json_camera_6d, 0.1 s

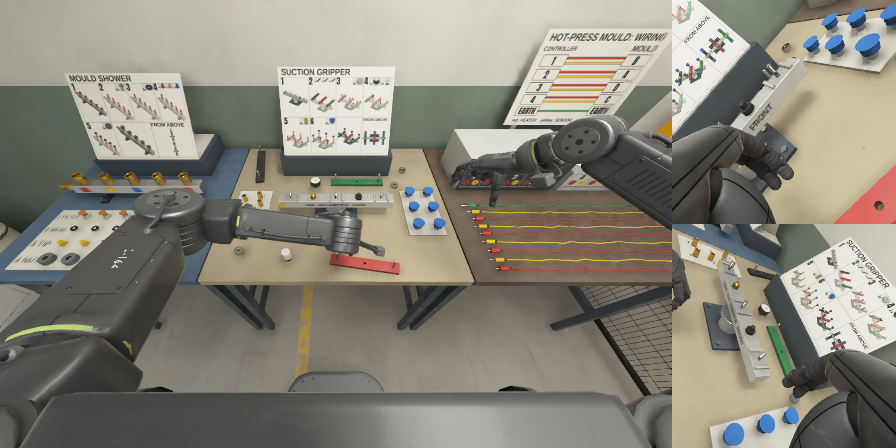R 322 -77 529, 0 61 79, -64 -61 47, 81, tips 13 -11 103, 20 89 104, 5 90 105, -9 34 56, -18 33 50. L 48 56 635, 0 61 79, -22 77 -60, 49, tips 13 -9 105, 20 -70 106, 5 -70 105, -8 -34 56, -18 -33 50. Base. Head 0 52. Camera 653, 0 -61 -79
{"right": {"position": [0.322, -0.077, 0.529], "rotation": [-0.767, 0.507, -0.394, -0.642, -0.607, 0.468], "gripper": 0.081, "thumb": [0.013, -0.011, 0.103], "index": [0.020, 0.089, 0.104], "middle": [0.005, 0.090, 0.105], "ring": [-0.009, 0.034, 0.056], "little": [-0.018, 0.033, 0.050]}, "left": {"position": [0.048, 0.056, 0.635], "rotation": [0.975, 0.178, -0.134, -0.223, 0.770, -0.598], "gripper": 0.049, "thumb": [0.013, -0.009, 0.105], "index": [0.020, -0.070, 0.106], "middle": [0.005, -0.070, 0.105], "ring": [-0.008, -0.034, 0.056], "little": [-0.018, -0.033, 0.050]}, "base": [0.000, 0.000, 0.000], "head": [-0.002, 0.909]}

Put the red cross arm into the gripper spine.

{"right": {"position": [0.322, -0.077, 0.529], "rotation": [-0.766, 0.507, -0.394, -0.642, -0.607, 0.468], "gripper": 0.081, "thumb": [0.013, -0.010, 0.103], "index": [0.020, 0.089, 0.104], "middle": [0.005, 0.090, 0.105], "ring": [-0.009, 0.034, 0.056], "little": [-0.018, 0.033, 0.051]}, "left": {"position": [0.088, 0.077, 0.656], "rotation": [0.984, 0.140, -0.107, -0.176, 0.778, -0.604], "gripper": 0.049, "thumb": [0.013, -0.008, 0.105], "index": [0.020, -0.070, 0.106], "middle": [0.005, -0.070, 0.105], "ring": [-0.008, -0.034, 0.056], "little": [-0.017, -0.032, 0.050]}, "base": [0.000, 0.000, 0.000], "head": [0.001, 0.907]}
